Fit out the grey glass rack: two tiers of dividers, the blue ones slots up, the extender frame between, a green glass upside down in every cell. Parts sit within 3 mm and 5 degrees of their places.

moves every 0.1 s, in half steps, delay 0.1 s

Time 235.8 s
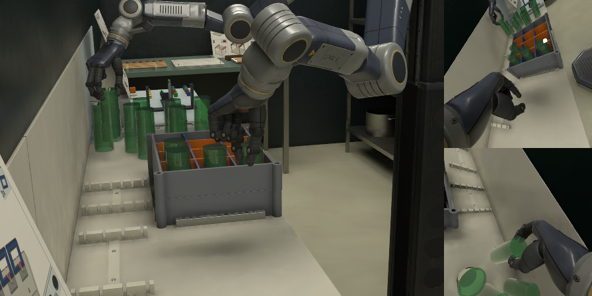C515 R417564642500600500436500423042t515517624i524575625m506575625r490541557l478542552e507526677 L502567489500600500557500418006t515468624i516439625m506457574r490460566l479461560e564537517

R543408454
R555422442r500501499
R566444430
R570462422
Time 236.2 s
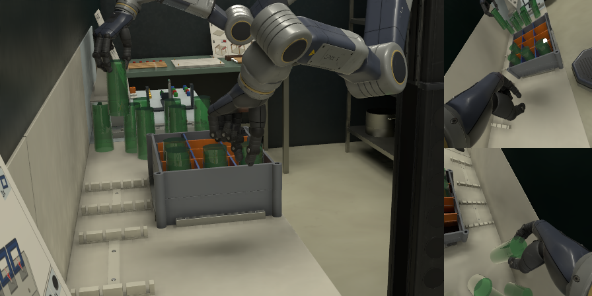C515 R427545631499600500435500424042t515517624i524575625m506575625r490542556l478542551e507527676 L502567489500600500557500418006t515468624i516439625m506457574r490460566l479461560e564537517

R574478419
R576490419
R576496419
R576498419
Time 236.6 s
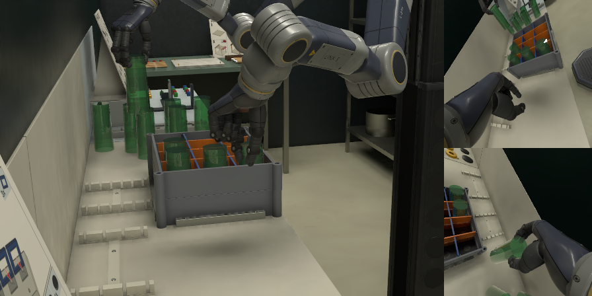C515 R442542613500600500436500424042t515517624i524575625m506575625r490542556l478542551e511532670 L502567489500600500557500418006t515468624i516439625m506457574r490460566l479461560e564537517

R576498419
R576498419
R576498419
R576498419
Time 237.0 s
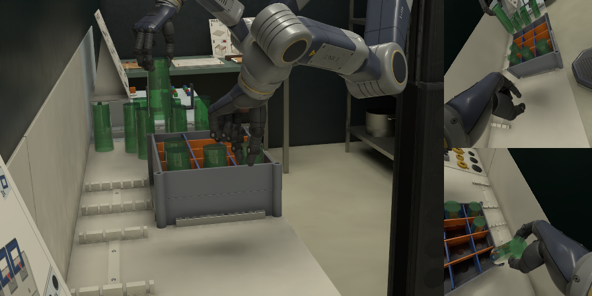C515 R458542594500600500436500424042t515517624i524575625m506575625r490542556l478542551e515536663 L502567489500600500557500418006t515468624i516439625m506457574r490460566l479461560e564537517

R576496419
R576498419e506494461
R574500421
R571502424
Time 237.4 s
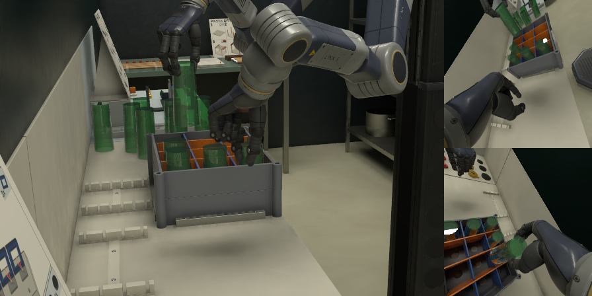C515 R474542576500600500436500424042t515517624i524575625m506575625r490542556l478542551e517537654 L502567489500600500557500418006t515468624i516439625m506457574r490460566l479461560e564537517

R559520438
R543538456
R525546478
R509538494
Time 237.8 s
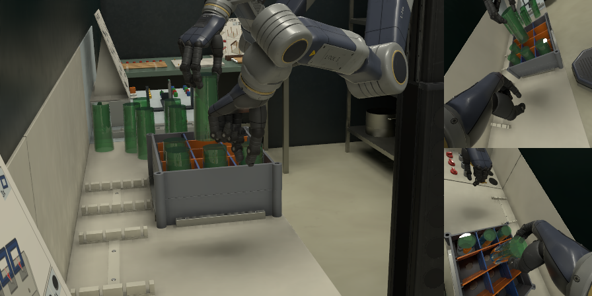C515 R486548563500600500436500423042t515517624i524575625m506575625r490542556l478542551e520537647 L503567488500600500557500418006t515468624i516439625m506457574r490460566l479461560e564537517

R504520501
R503506504
hold
hold
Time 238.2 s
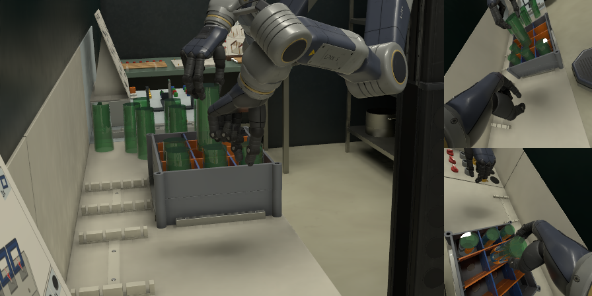C515 R486553563500600500436500423042t515517624i524575625m506575625r490542556l478542551e523539648 L502567489500600500557500418006t515468624i516439625m506457574r490460566l479461560e564537517

R501514504498500500500
R501534506498500498500
R501556506498500498500
R501566504
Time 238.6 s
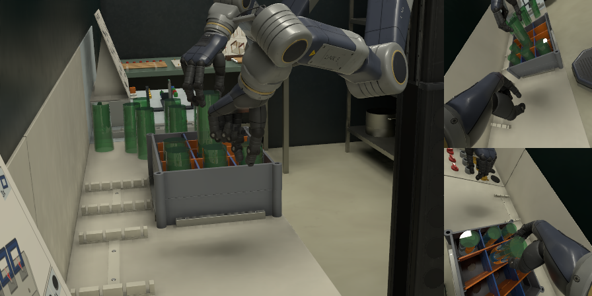C515 R486558563501600499436500423042t515517624i524575625m506575625r490542556l478542551e524541650 L502567489500600500557500418006t515468624i516439625m506457574r490460566l479461560e564537517

R503572504
R503568504
R503564504
R500556502
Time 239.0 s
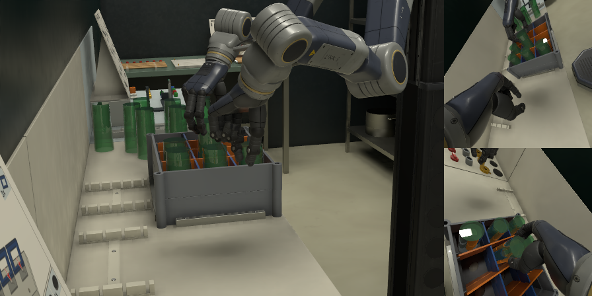C515 R486574563501600499436500423042t515517624i524575625m506575625r490542556l478542551e530546653 L502567489500600500557500418006t515468624i516439625m506457574r490460566l479461560e564537517

R500538502
R503522504t501515498i499492499m500493499
R502508502t500505500i500497500m500498500
Rt500499500i500501500m500501500
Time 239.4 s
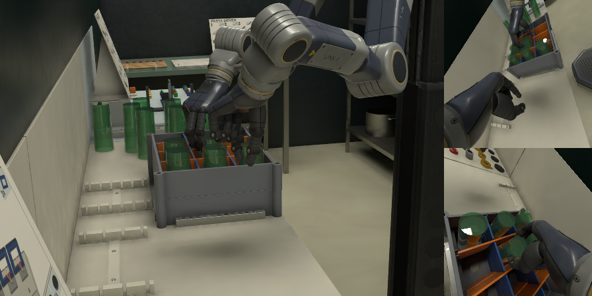C515 R486581563501600498436499423043t515517624i524575625m506575625r490542556l478542551e532548654 L502567489500600500557500418006t515468624i516439625m506457574r490460566l479461560e564537517

R503500504t500498500i500502500m500502500
Rt500497500i500503500m500503500
Rt500496500i500504500m500504500
Rt500494500i499507500m500507500r500500503l500498503
Rt500496500r500499504l500499503
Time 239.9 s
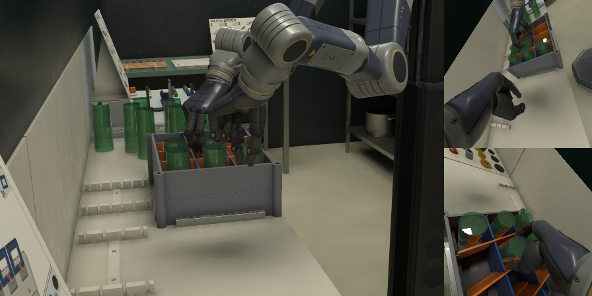C515 R486582563501600499436499423052t515513624i525580625m506580625r490542556l478542551e532548654 L502567489500600500557500418006t515468624i516439625m506457574r490460566l479461560e564537517

Rr500500505l500499504
Rr500499504l500500503
Rr500500503l500500503
Rr500500502
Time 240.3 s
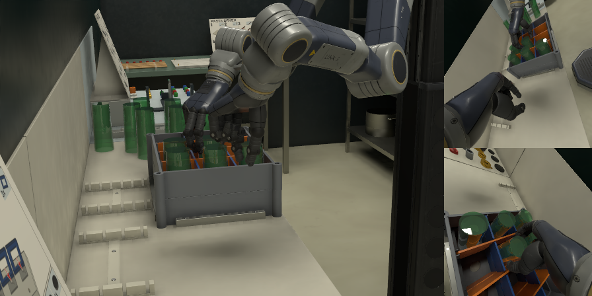C515 R486582563501600499436499423060t515509624i524584625m506584625r490541562l478540556e532548654 L503567489500600500557500418006t515468624i516439625m506457574r490460566l479461560e564537517

Rr500500502
Rr500500502l501500501
hold
Rr500499501l501499501
Rr500499501
R500498502
Rl500499501
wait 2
Rt500505500i500495500m500495500
hold
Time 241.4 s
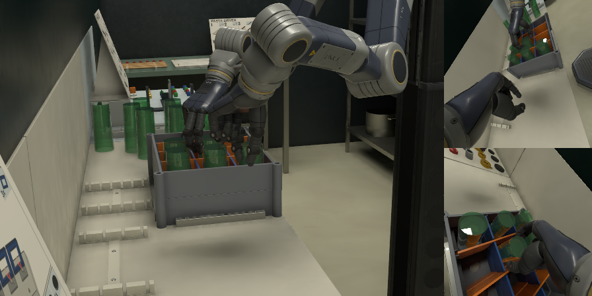C515 R486582563501600499436499423060t515509624i524584625m506584625r490540566l478539560e532548654 L502567489500600500557500418006t515468624i516439625m506457574r490460566l479461560e564537517

Rt500505500i500495500m500495500
Rt500504500i500495500m500495500
Rt500504500i500495500m500495500
Rt500504500i500495500m500495500
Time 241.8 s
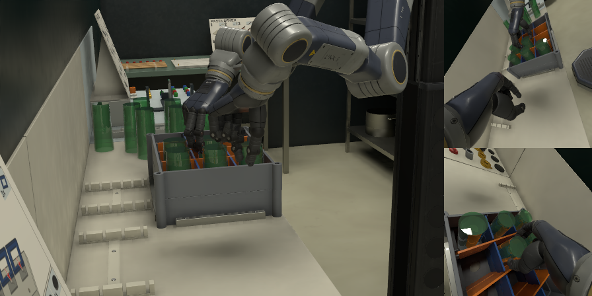C515 R486582563501600499436499423048t515515624i524578625m506578625r490540566l478539560e532548654 L502567489500600500557500418006t515468624i516439625m506457574r490460566l479461560e564537517

Rt500499500i500501500m500495500
Rt500507499i500497499m500498499l501500499
Rt501515498i499493499m500495498r500500497l501500498
Rt501522496i499490499m500492498l501500497
Rt501520496m500491498r500500497
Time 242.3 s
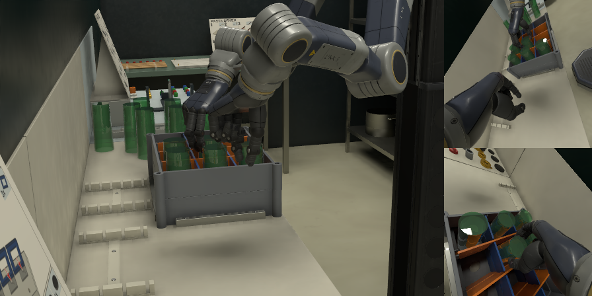C515 R486582563501600499436499423043t515517624i524576625m506574625r490540564l479539558e532548654 L502567489500600500557500418006t515468624i516439625m506457574r490460566l479461560e564537517

Rt502520496i499488498m500489497r500500497l501500497
Rr500500497
Rr500500497l500500498
Rt501521496r500501497l500500498
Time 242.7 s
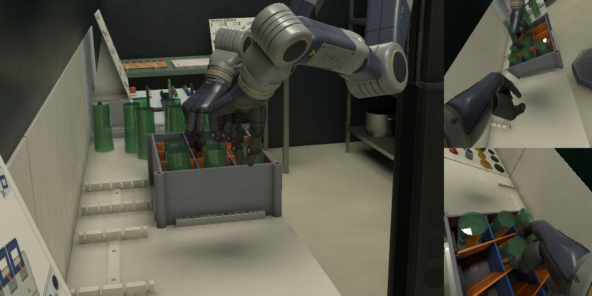C515 R486582563501600498436499423041t515518624i524575625m507574625r490540560l479539555e532548654 L502567489500600500557500418006t515468624i516439625m506457574r490460566l479461560e564537517

R500498502
R498494502r500501498l500501498
R496494503
R494498503
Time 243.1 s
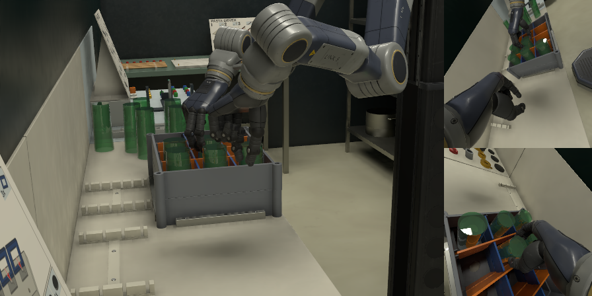C515 R485581563501600499436500423041t515518624i524575625m507574625r490541558l479540552e532548654 L502567489500600500557500418006t515468624i516439625m506457574r490460566l479461560e564537517

Rt501511498i499494499m500495499
R501500504t501500500i500500501m500499500r500500501l500499501
Rt500499500i500502500m500501500
Rt500498500i500503500m500503500
Rt500497500i500504500m500504500
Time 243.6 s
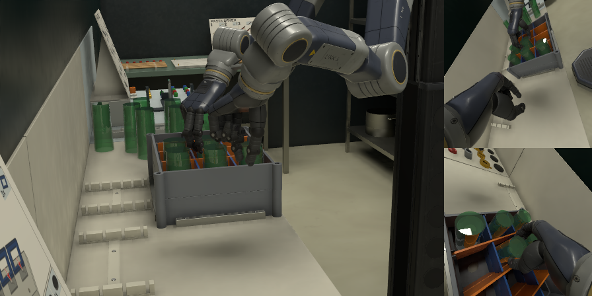C515 R484582563501600498436499423045t515516625i524577626m507575625r490541558l478539553e532548654 L503567489500600500557500418006t515468624i516439625m506457574r490460566l479461560e564537517

Rt500493500i500507500m500508500r500500502l501500501
Rm500507500l501500502
Rl500501504
Rt500499500r500500502l500500504
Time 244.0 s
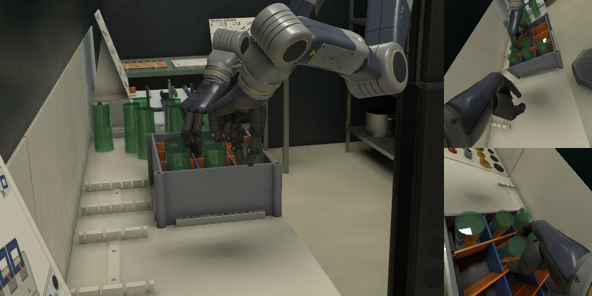C515 R485582563501600499436499423059t515509625i524584626m507583625r491541560l479539554e532548654 L502567489500600500557500418006t515468624i516439625m506457574r490460566l479461560e564537517

Rl500500503
Rr499500502
Rr499500502l500500502
Rr500500502
Rr500500502
Rr500500502
Rt500505500i499496500m500495500r500499502
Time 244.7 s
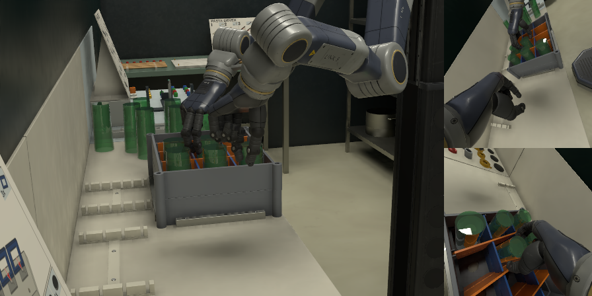C515 R485582563501600499436499423060t515509625i524584626m507584625r490541564l478539560e532548654 L502567489500600500557500418006t515468624i516439625m506457574r490460566l479461560e564537517

hold
Rt500505500i500495500m500495500
Rt500504500i500495500m500495500
Rt500504500i500495500m500495500
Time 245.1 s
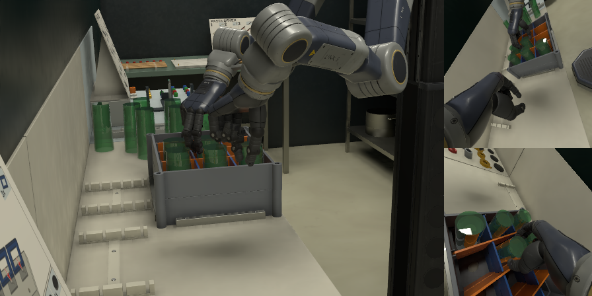C515 R485582563501600499436499423050t515514625i524579626m507578625r490540566l478539560e532548654 L502567489500600500557500418006t515468624i516439625m506457574r490460566l479461560e564537517

Rt500504500i500494500m500495500
Rt500499500i500499500m500495500
Rt500505499i500497499m500498499
Rt501513498i499494499m500496498r500501498l501500498
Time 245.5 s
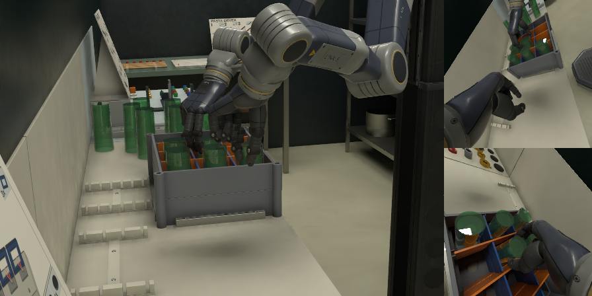C515 R484582563501600498436499423045t515515625i524576626m507573626r490540566l478539560e532548654 L502567489500600500557500418006t515468624i516439625m506457574r490460566l479461560e564537517

Rt501521496i499491498m499493497r500500497
Rt501520496i499490498m499491497r500500497l501500497
Rt501521496i499488498m500490498r500500497
Rt502520496r500500497l501500497
Rr500500497
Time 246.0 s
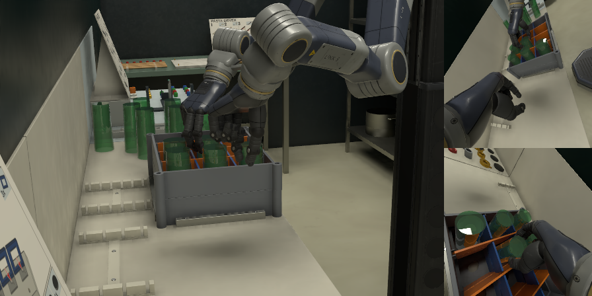C515 R485582563501600499436499423041t515518624i524575625m506573625r490540562l479539556e532548654 L502567489500600500557500418006t515468624i516439625m506457574r490460566l479461560e564537517

Rr500500497l500500498
R502496502r500501497l500500498
R504494501
R506494501r500501498l500501498
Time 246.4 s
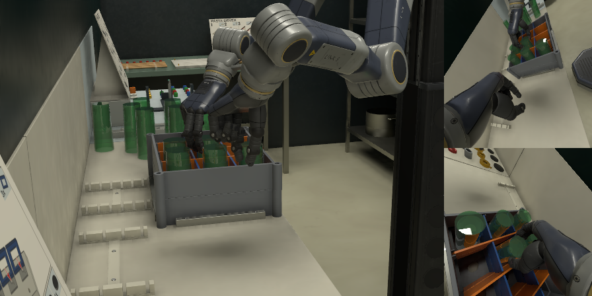C515 R485582563501600499436499423041t515518624i524575625m506573625r490540559l479539554e532548654 L502567489500600500557500418006t515468624i516439625m506457574r490460566l479461560e564537517

R505498503
Rt501511498i499494499m500495498l500501500
Rt499500500i500499500m500499500r500500501l500499501
R502498502t500499500i500502500m500502500l500499501
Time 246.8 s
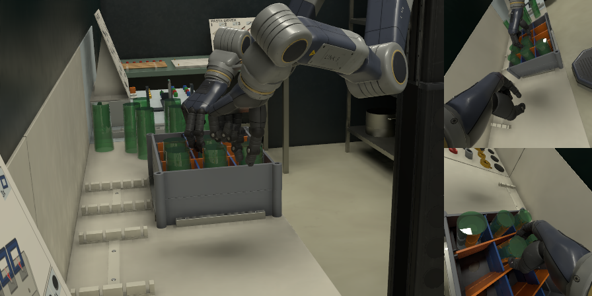C515 R485582563501600499436499423042t515517624i524575625m506573625r490541557l479540552e532548654 L502567489500600500557500418006t515468624i516439625m506457574r490460566l479461560e564537517

Rt500498500i500503500m500503500
Rt500497500i500504500m500504500
Rt500493500i500507500m500509500r500500502l501500502
Rt500493500r500500504l500500503
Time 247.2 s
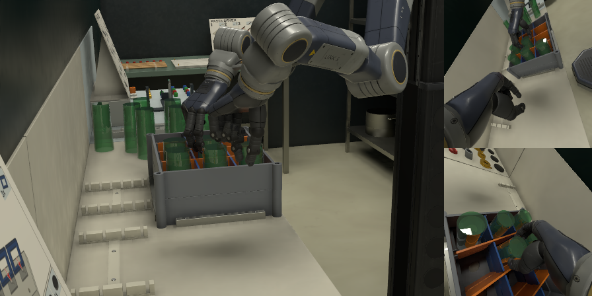C515 R485582563501600498436499423048t515514624i524578626m506576625r491541558l478539553e532548654 L502567489500600500557500418006t515468624i516439625m506457574r490460566l479461560e564537517

Rt500497500
Rm500502500r499500504l500500502
hold
Rl501500502
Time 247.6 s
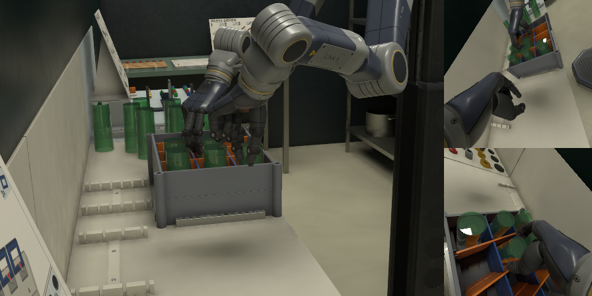C515 R485582563501600499436499423060t515509624i524584626m506584625r490541562l478539556e532548654 L502567489500600500557500418006t515468624i516439625m506457574r490460566l479461560e564537517

Rr500500502
Rl500500502
Rl500500502
hold
R500486502r500499501
R502466502
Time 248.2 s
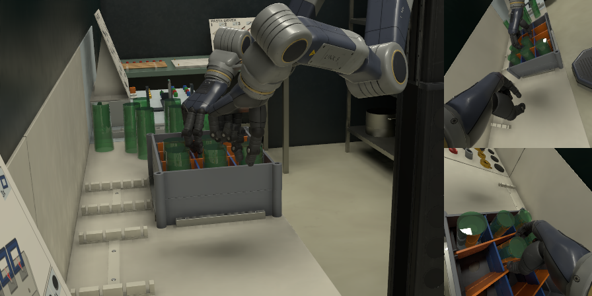C515 R485581563501600499436500423060t515509624i524584626m506584625r490541566l479539559e532548654 L502567489500600500557500418006t515468624i516439625m506457574r490460566l479461560e564537517

R500450510e482490499
R496448523e483492507
R491462546t500499500i500502500m500501500e495502519
R483480572e510512537
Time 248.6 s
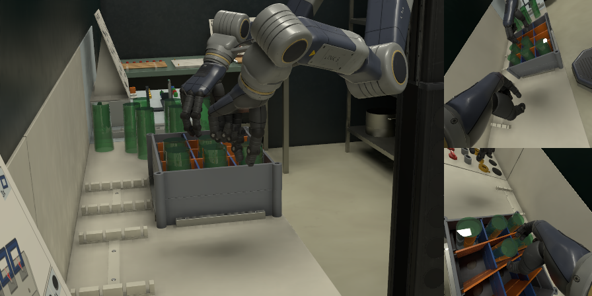C515 R484572566500600498436499423060t515509624i524584626m506584625r490540566l479539560e530547655 L503567489500600500557500418006t515468624i516439625m506457574r490460566l479461560e564537517

R479494593
R475498605
R473500610502500500500
R473498608
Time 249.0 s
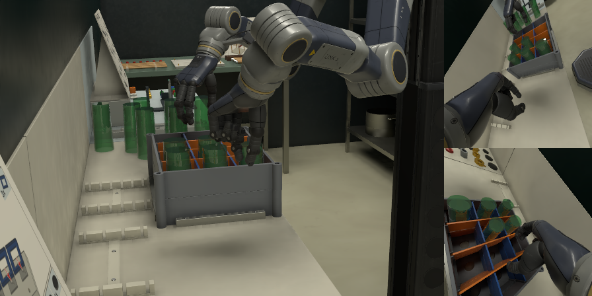C515 R479570586501600498436499424062t515508624i524586626m506585625r490540566l479539560e535551665 L502567489500600500557500418006t515468624i516439625m506457574r490460566l479461560e564537517

R473500608
R473500608
R473500610
R473498610
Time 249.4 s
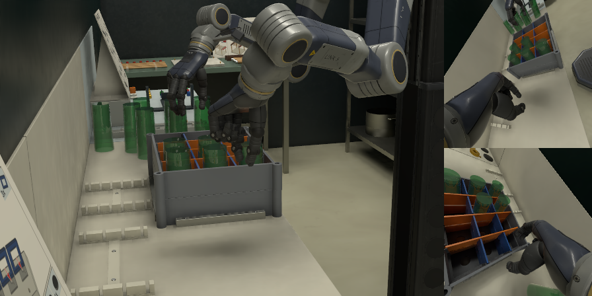C515 R473570609500600499436499423062t515508624i524586626m506585625r490540566l479539560e542554672 L503567489500600500557500418006t515468624i516439625m506457574r490460566l479461560e564537517

R475498607502500500500
R473500608
R473500610
R473498610
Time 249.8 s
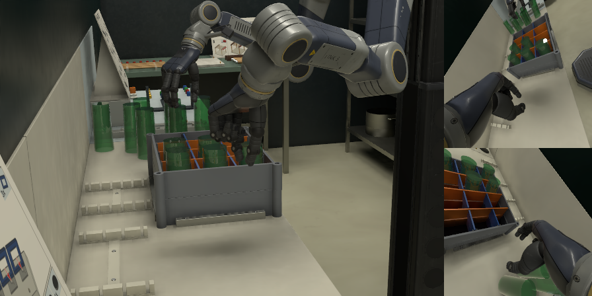C515 R467570633501600499436500423062t515508624i524586626m506585625r490540566l479539560e546555677 L503567489500600500557500418006t515468624i516439625m506457574r490460566l479461560e564537517

R476498601502500502500
R478500589
R485506567
R492516540
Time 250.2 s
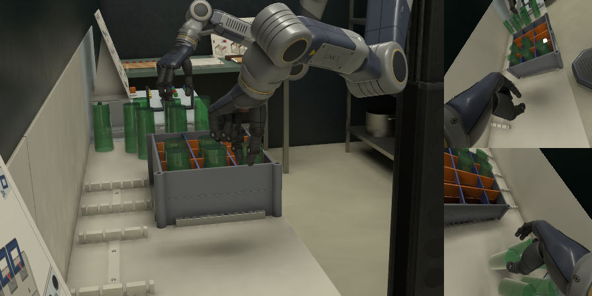C515 R462570653500600500436500423062t515508624i524586626m506585625r490540566l479539560e545554681 L502567489500600500557500418006t515468624i516439625m506457574r490460566l479461560e564537517

R497518517
R501510506
hold
hold
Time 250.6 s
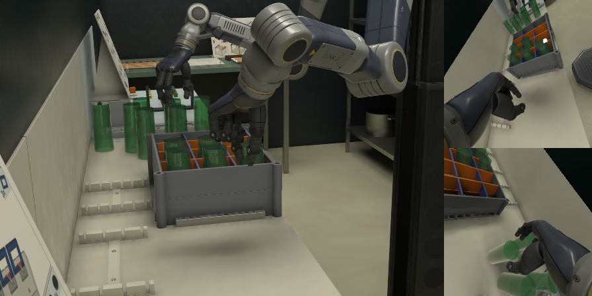C515 R461573657500600500436500423062t515508624i524586626m506585625r490540566l479539560e545554682 L502567489500600500557500418006t515468624i516439625m506457574r490460566l479461560e564537517

hold
R500520500
R500540500t500505500i500496500m500496500
R502544502i500495500m500495500
R502536502t500505500i500495500
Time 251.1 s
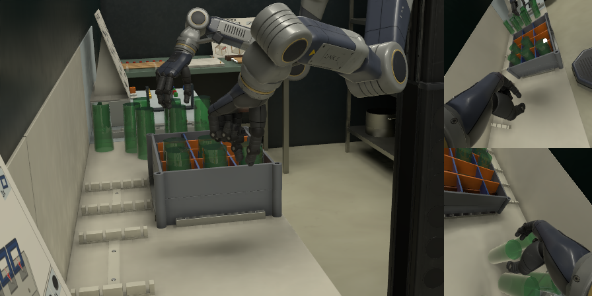C515 R461578657500600500436500423060t515509624i524585626m506584625r490540566l479539560e546555681 L502567489500600500557500418006t515468624i516439625m506457574r490460566l479461560e564537517

R502520502t500504500i499499500r500500499
R502506502t501510499i499496499m500495499r500501498l500500498
Rt500499500i500499500m500499500r500501500l501500500
Rt500498500i500497500m500497500r500500501l500500501
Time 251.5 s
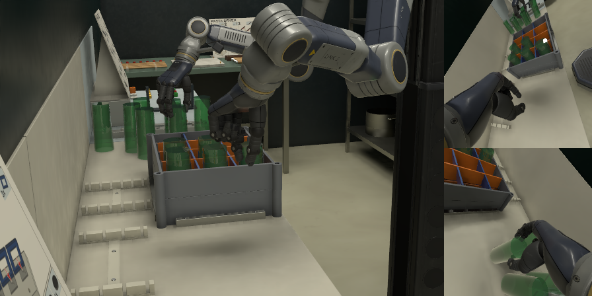C515 R461583657500600500436500423048t515516624i523580625m506579625r490540565l478539559e548555680 L502567489500600500557500418006t515468624i516439625m506457574r490460566l479461560e564537517

Ri500495500m500500501
Rt500499500i500495500m500501500
Ri500499500m500501500
Rt500508500i500498500m500495499r500500499l501500499
R502500502t501516498i500494499m500491498r500500497l501500497
